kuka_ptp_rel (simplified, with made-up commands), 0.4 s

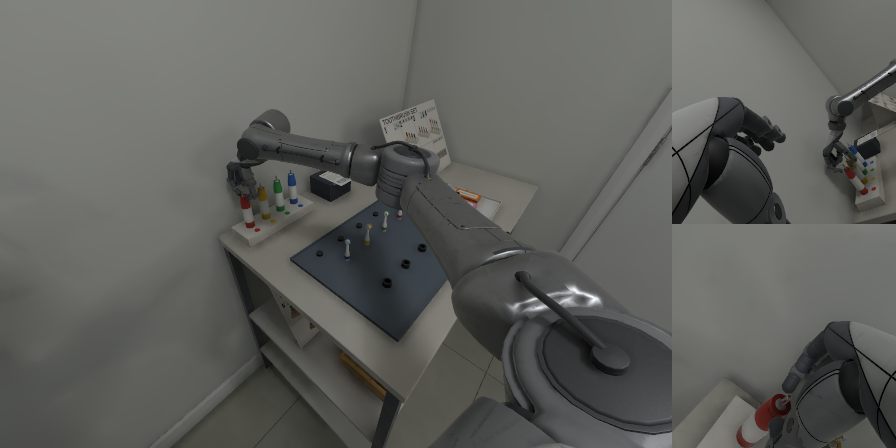R joints 76 44 -63 70 78 -57 21, 841 -178 139, -5 11 -99, 92 40 0, 15, tips 16 28 123, 18 73 124, 7 47 76, -11 44 67. L joints 42 31 24 133 80 -93 4, 561 226 369, 42 -51 -75, -44 61 -66, 104, tips 9 10 133, 25 -112 135, 6 -113 135, -11 -113 131. Torso joints 678. Base. Head -32 37. Camera 130 -46 550, 67 -42 -61, -53 -85 0

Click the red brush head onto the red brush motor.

R: PTP_REL {A1 0.78, A2 4.40, A3 2.34, A4 3.27, A5 2.67, A6 -3.14, A7 -1.25}
R: GRIP(17.3)
R: SET_thumb({thumb_x 0.5, thumb_y 1.1, thumb_z -1.0})
R: SET_index({index_x 0.3, index_y 0.2, index_z -1.0})
R: SET_middle({middle_x 0.0, middle_y 0.0, middle_z 1.2})
R: SET_ring({ring_x 0.0, ring_y 0.0, ring_z 2.2})
L: PTP_REL {A1 0.04, A2 0.00, A3 -0.04, A4 0.06, A5 -0.03, A6 -0.01, A7 0.08}
